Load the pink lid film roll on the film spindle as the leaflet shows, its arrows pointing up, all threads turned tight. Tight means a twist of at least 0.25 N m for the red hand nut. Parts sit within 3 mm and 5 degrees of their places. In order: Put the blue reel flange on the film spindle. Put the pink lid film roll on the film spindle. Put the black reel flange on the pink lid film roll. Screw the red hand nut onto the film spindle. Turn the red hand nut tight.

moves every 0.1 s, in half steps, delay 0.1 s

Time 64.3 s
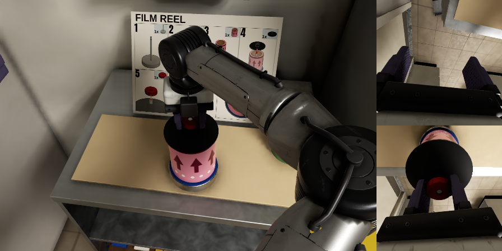C549 R492629364500600500598500481039e537579295 L393592365500600500599500485094e323557324

R498502500500624500500
R498502500500624500500
R498502500500624500500e498488498
R498502500500626500500
R498502500500626500500
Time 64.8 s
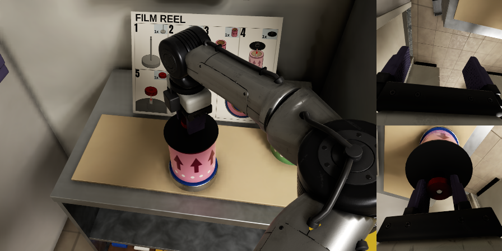C549 R492629364500600500526500403039e536576295 L393592365500600500599500485094e323558324

R498500500500626500500e496488501
R498500500500624500500
R498502500500624500500e496484499
R498500500500626500500
R498502502500626500500
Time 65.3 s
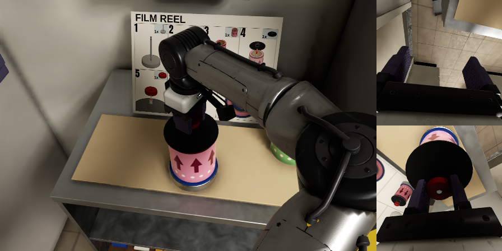C549 R492629364500600500424500435038e535573295 L393592365500600500599500485094e323558324

R498500502500624500500e494486501
R498500502500624500500
R498502502500626500500e494482499
R498500502500626500500
R498500502500624500500e492482501
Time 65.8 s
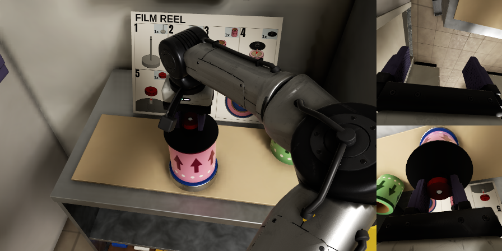C549 R492629364500600500408500540038e534569295 L393592365500600500599500485094e323558324

R498500502500626500500
R500500502500626500500e492482499
R500500502500624500500
R500500502500624500500e490480499
R498500502500626500500
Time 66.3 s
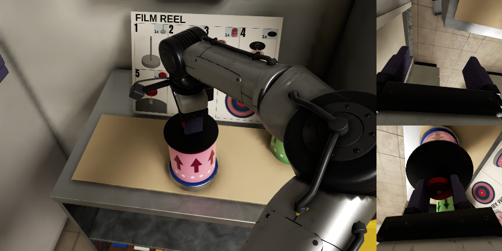C549 R492629364500600500496500600038e532565295 L393592365500600500599500485094e323558324

R500500500500618500512
R500500500500572500500e492486501
R500500500500516500500
R500500500500452500500
R500500500500404500500
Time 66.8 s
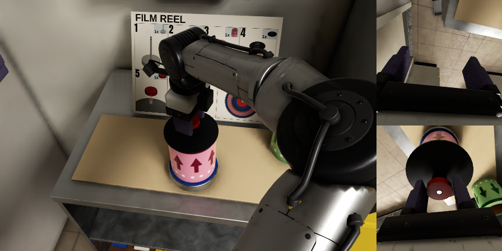C549 R492629364500600500535500594051e531563295 L393592365500600500599500485094e323558324

R500502500500380500500e508518501
R500502500500376500500
R500500500500376500500
R500500500500376500500e508518501
R500500500500376500500
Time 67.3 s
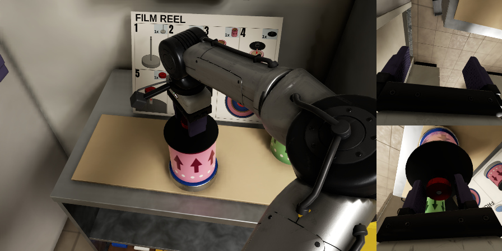C549 R492629364500600500433500574050e534568295 L393592365500600500599500485094e323558324

R500500500500378500500e504512501
R500500500500378500500
R500500500500376500500
R500502500500376500500e504516501
R500500500500376500500
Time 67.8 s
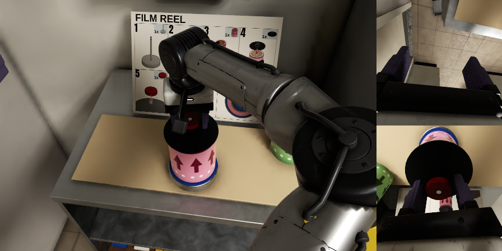C549 R492629364500600500404500474050e535572295 L393592365500600500599500485094e323557324

R500500500502376500500e504510499
R500500502502376500500
R500500500500376500500e500506502
R500500500500378500500
R500500500500378500500
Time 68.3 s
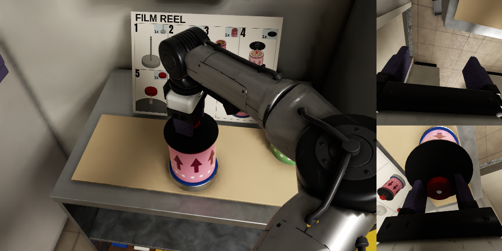C549 R492629364500600500480500402050e536575295 L393592365500600500599500485094e323557324

R500500500500376500500e504514499
R500500500500376500500
R500500500502376500500e502506500
R500502500502376500500
R500498500500376500500
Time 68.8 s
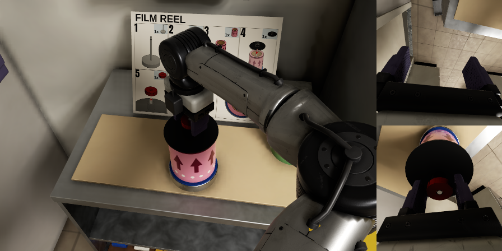C549 R492629364500600500579500439050e537578295 L393592365500600500599500485094e323558324

R500500500500376500500e500508502
R500500500500384500460
R500500500500422500460
R500500500500466500460
R500500500500492500460
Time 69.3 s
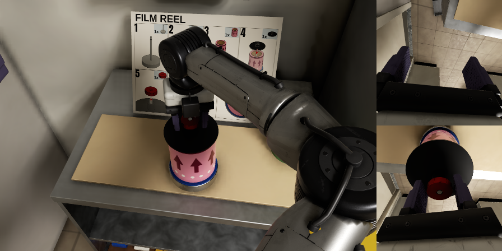C549 R492629364500600500599500514039e537580295 L393592365500600500599500485094e323558324

R500500500500498500461
hold
hold
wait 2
R500500500500544500500e498490500
R500500500500588500500
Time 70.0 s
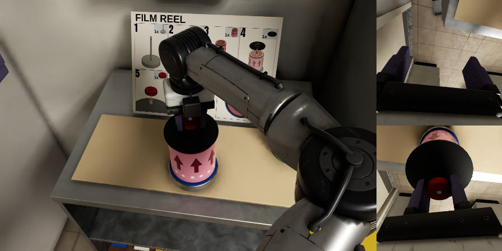C549 R492629364500600500599500513038e537579295 L393592365500600500599500485094e323558324

R500500500500608500500
R498500500500608500500e498492500
R498500500500608500500
R498500500500608500500
R498500500500608500500e496488501
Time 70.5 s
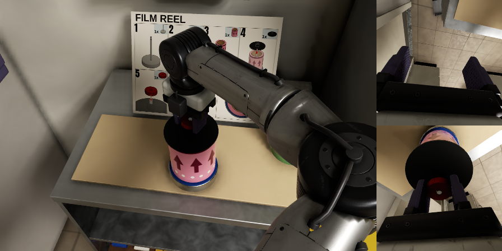C549 R492629364500600500568500427038e537578295 L393592365500600500599500485094e323557324

R498500500500608500500
R498500500500608500500
R498500500500608500500e496488501
R498500500500608500500
R498500500500608500500
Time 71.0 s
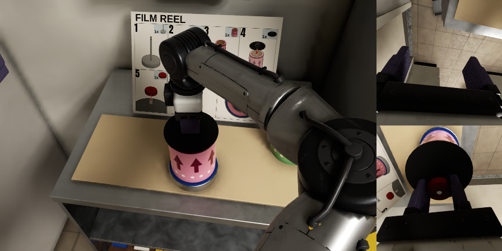C549 R492629364500600500478500402038e536574295 L393592365500600500599500485094e323558324

R498500500500608500500e496490501
R498500502500608500500
R498500502500608500500e494486501
R498500502500608500500
R498500502500608500500
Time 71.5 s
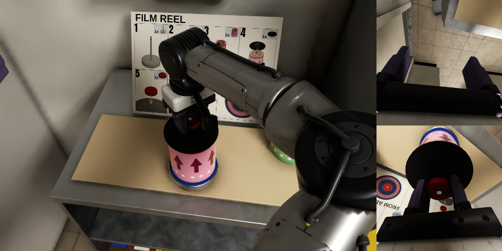C549 R492629364500600500407500463038e535572295 L393592365500600500599500485094e323558324

R498500502500608500500e494486501
R498500502500608500500
R498500502500604502500
R498500502500588502500e496488499
R500500502500570500500
